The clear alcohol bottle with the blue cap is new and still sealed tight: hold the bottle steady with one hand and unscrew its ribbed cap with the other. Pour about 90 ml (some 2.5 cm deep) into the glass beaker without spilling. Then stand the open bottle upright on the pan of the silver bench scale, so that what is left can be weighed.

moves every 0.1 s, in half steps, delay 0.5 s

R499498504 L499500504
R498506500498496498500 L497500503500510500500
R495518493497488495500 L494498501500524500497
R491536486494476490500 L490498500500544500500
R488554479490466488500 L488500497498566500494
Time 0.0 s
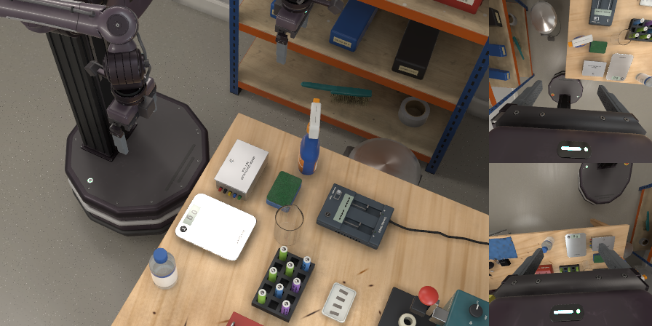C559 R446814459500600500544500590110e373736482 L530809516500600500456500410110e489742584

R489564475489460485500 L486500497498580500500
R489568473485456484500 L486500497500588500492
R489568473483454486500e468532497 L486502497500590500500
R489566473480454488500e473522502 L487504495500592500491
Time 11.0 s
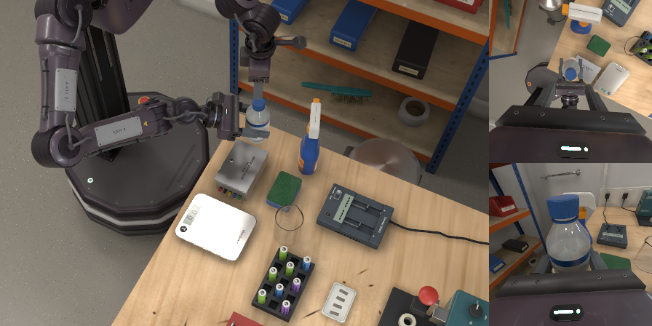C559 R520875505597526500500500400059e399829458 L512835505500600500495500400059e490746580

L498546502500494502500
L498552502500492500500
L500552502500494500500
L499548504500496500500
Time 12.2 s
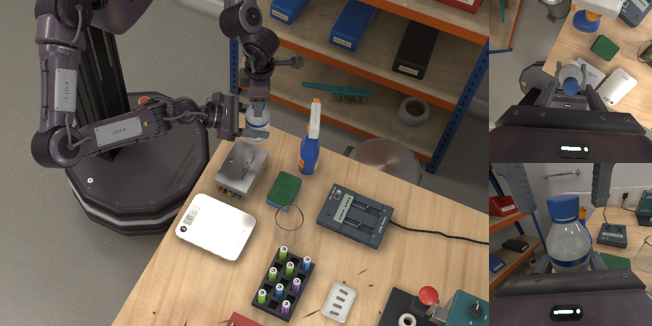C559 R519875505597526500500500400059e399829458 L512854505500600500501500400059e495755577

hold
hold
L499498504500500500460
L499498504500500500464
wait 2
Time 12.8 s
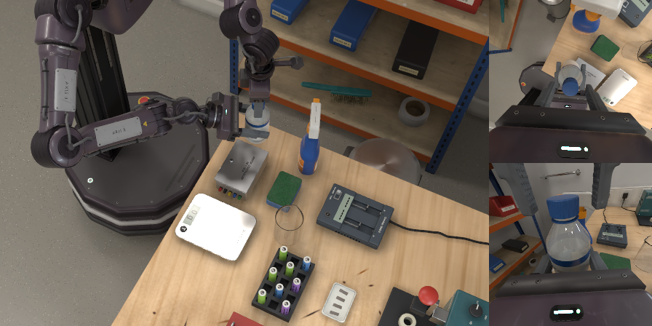C559 R519875505597526500500500400059e399829458 L512854505500600500501500400059e496755577

hold
hold
hold
L497498503500480500500
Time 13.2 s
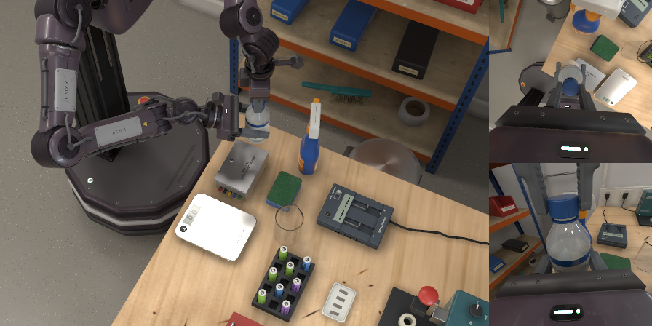C559 R519875505596526500500500400059e399829458 L512854505500600500501500400030e496755577

L497498503500458500500
L500498502500436500500
R500498500498506500505 L502498502500418500500
L501498504500402500500
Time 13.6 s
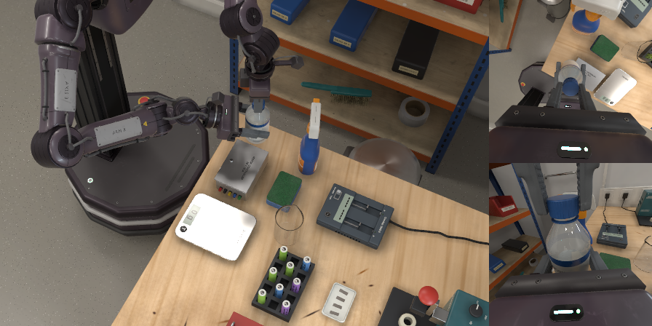C559 R519875505596526500500500400059e399829458 L512854505500600500501500400030e496755578

L499498506500394500500
L499498506500394502500
L497498503502396502500
L497498503502396500500
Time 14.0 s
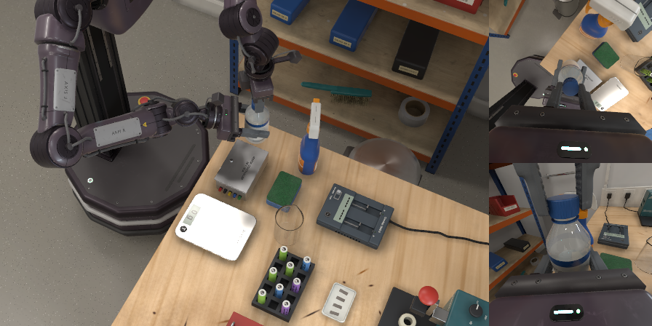C559 R519875505596526503503500400058e399828458 L512854505500600500528500404030e497757578

L497498503500394500500e503514495
L497498505500394502500e499502496
L497496505500396502500e497500495
L497496505500396500500e495502493
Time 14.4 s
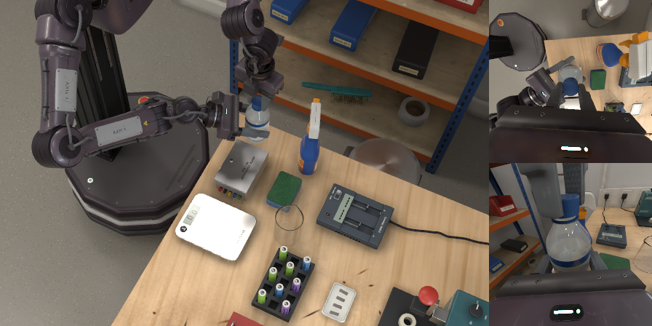C559 R519875505597526500500499400058e400829459 L512854505500600499587500451030e502763578

L497498503500394502500e496504491
L495498503500394502500e495502493
L495496503500396500500e495500495
L495496503500396500500e495502495
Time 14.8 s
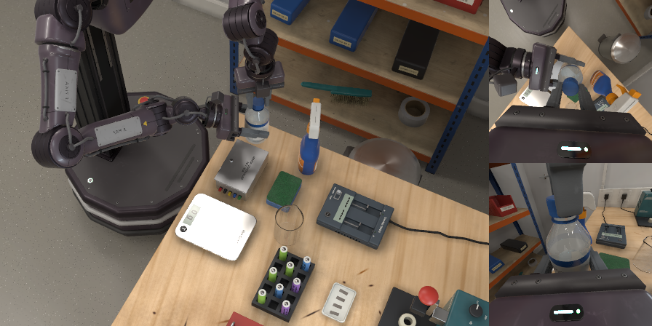C559 R519875505597526500500499400058e399829459 L512854505500600500595500530030e503766578

L495498503500396502500e497502495
L495498503500396502500e497500495
L495496503500394502500e497504493
L495496503500394500500e497506495
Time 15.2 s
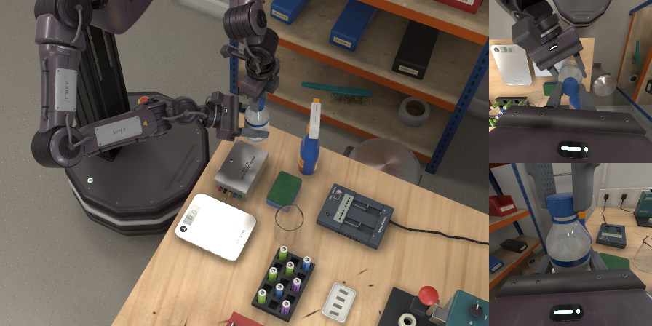C559 R519875505597526500500499400058e399829459 L512853505500600500544500590030e503766578

L496496501500396500500e495502495
L496496501500396500500e495500495
R499498504500500502500 L498498502500394500500e497504495
L498498502500394500500e497504495
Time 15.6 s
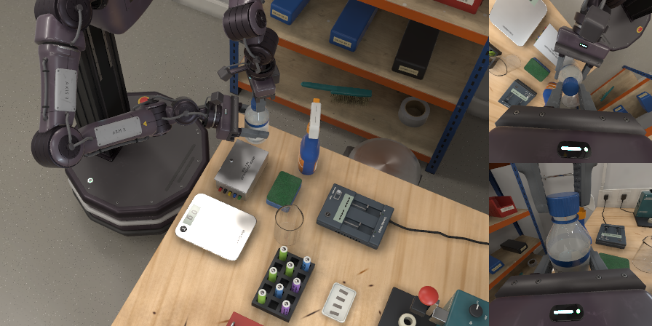C559 R519875505597525499500499400058e399829459 L512853505500600500475500597030e503765578

L500496502500394500500e497502497
L499496504500394500500e497500497
L497498503500398500500e498504498
R499498504 L498498502498416500500
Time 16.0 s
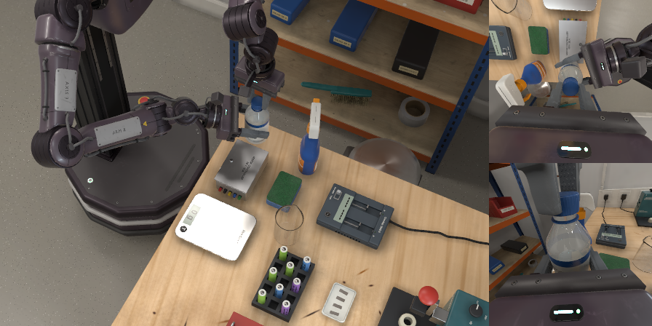C559 R519875505597525500500500400058e399829459 L512853505500600500408500539030e503766578

L500496502498438500500
L499494504500466500500
L499492504500490500500
L497492503
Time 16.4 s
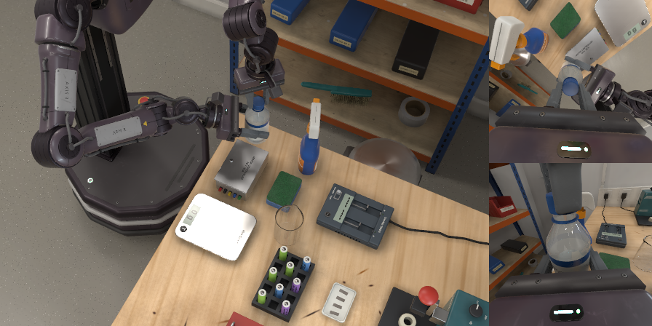C559 R519875505597526500499500400058e399829459 L512853505500600500409500460030e503766578

L497490503
hold
R500498502500498500500
hold
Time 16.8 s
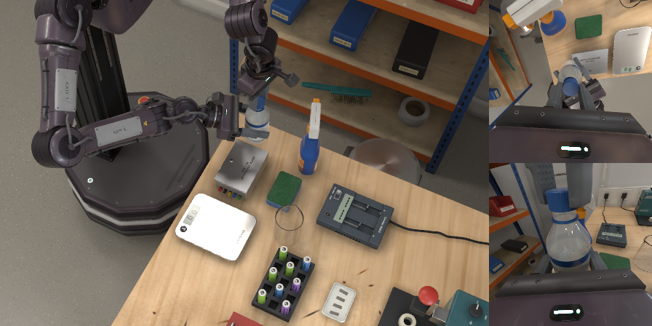C559 R520876505596526500500500400058e399829459 L512852505500600500438500422030e504768578

hold
L499484504e488482497
L499468506500502500500e482468498
L500462510500510500500e489472506
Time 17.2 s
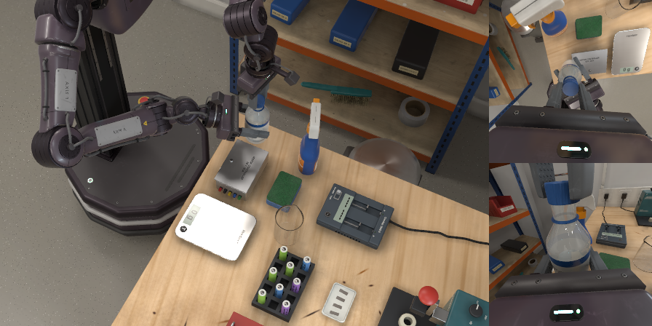C559 R519875505597526500500500400058e399829459 L512851505500600500438500421030e504767578

L502468517500520500500e496478509
R501496496 L504478517500528500500e499484512
R505496487 L505488515500532500500e498488508
R507494475500502500500 L503496515500534500500e499490506
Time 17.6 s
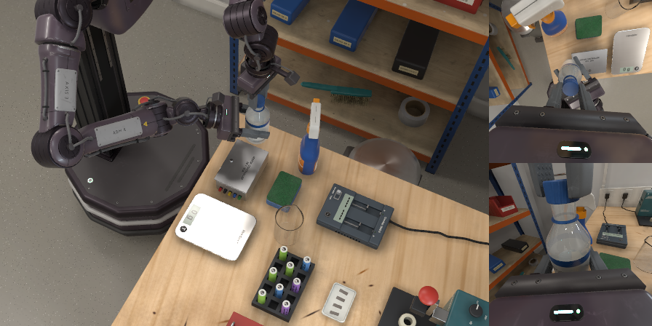C559 R520876505597526500500500400058e399829458 L512850505500600500438500422030e503765578

R508492465 L501498513500536500500
R510492461506504501500 L501502513500536500500
R511494459513506505500 L501506513500534500500
R509498469517504508500 L503510513500534500500
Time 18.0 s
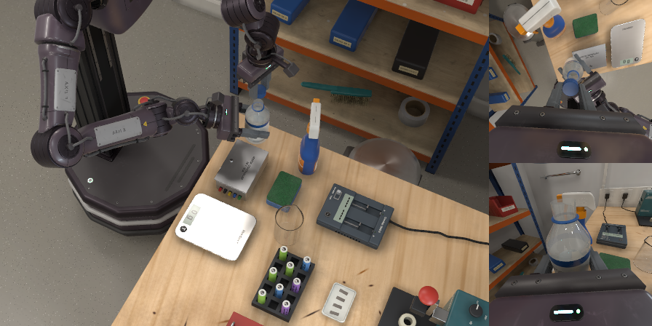C559 R520875504597526500500500400058e399828458 L513843507500600500428500431030e502759581

R507500475519504506500 L503514513498534500500
R505500479519504506500 L501516513498534500500
R504500482519504508500 L501520513500534500500
R503502484519502508500 L501526513500534500500
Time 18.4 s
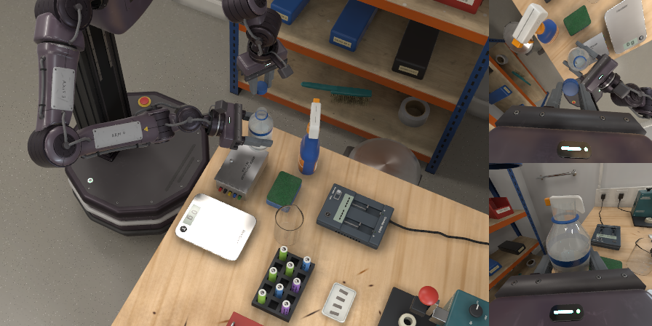C559 R521875498596526499499501400058e398825457 L513843509500600500413500450030e502757583

R503502484517502508500 L501532513500534500500
R503500484517504508500e506486493 L501542513500534500500
R503502486519504508500 L501552513500534500500
R503502486519502508500 L503568513498532500500
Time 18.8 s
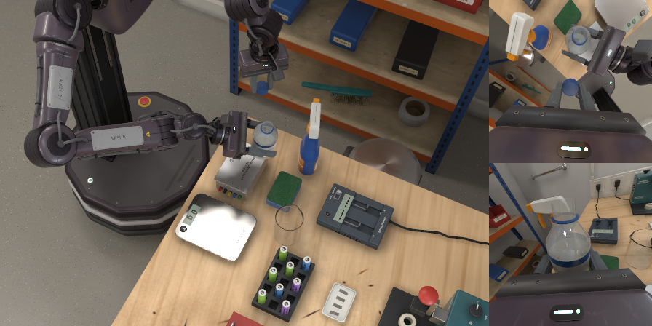C559 R524875490595532500495516401058e397822455 L514846512500600500402500478030e504756585

R503502486519502508500 L501580513498530500500
R503502486519502508500 L501590513500522500500
R503502484517502508500 L500596510500512500500
R503504484517502508500 L501598506498506500500e516578483
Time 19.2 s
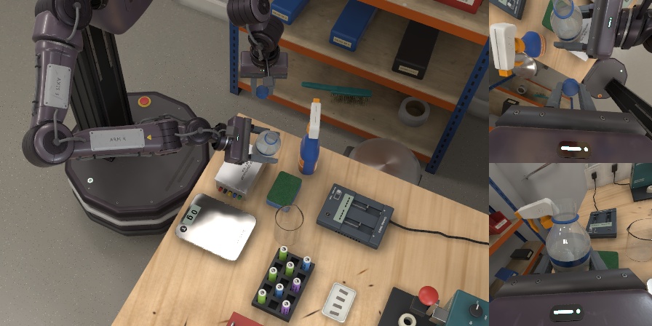C559 R525876486593538503491530405058e397819454 L515854514500600500400500505030e505758585

R505504487519502508500 L501596506e519592490
R505504487519502508500 L501596506e510592490
R504504482519502508500 L499592506e502588490
R504506480519502508500 L499572504e496570491
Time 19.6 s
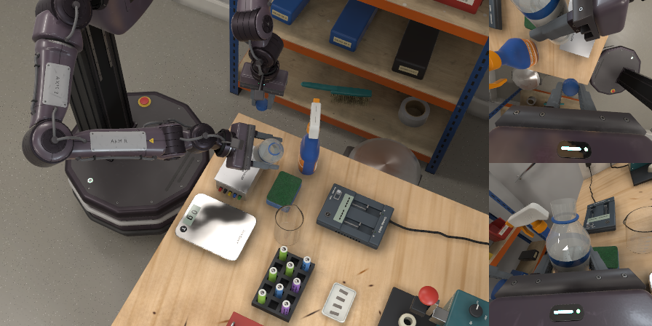C559 R526877483590542507487541410058e397817453 L515869516500600500403500525030e508767584

R505508479517502508500 L500548502e494552489
R505508477515502507500 L498530502e494536490
R506510475511502505500 L497522503e495530493
R506508481507502504500 L499516504
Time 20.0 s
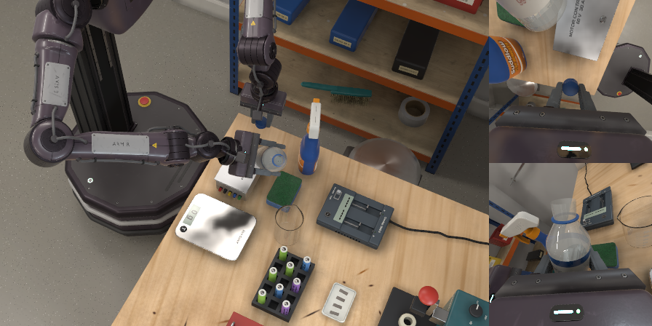C559 R527878479587547512482554418058e398816453 L516894517499600500404499529030e511785581

R503506486 L499512504500500500520
R501500494 L499506504
hold
hold
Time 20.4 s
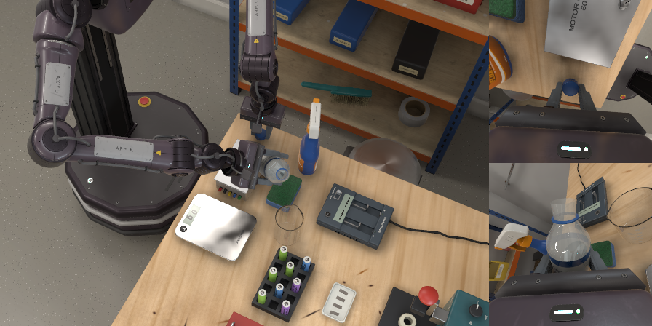C559 R529881473584551517477563426058e400816453 L516907517500600500404500529030e511797580

hold
hold
hold
R498498502
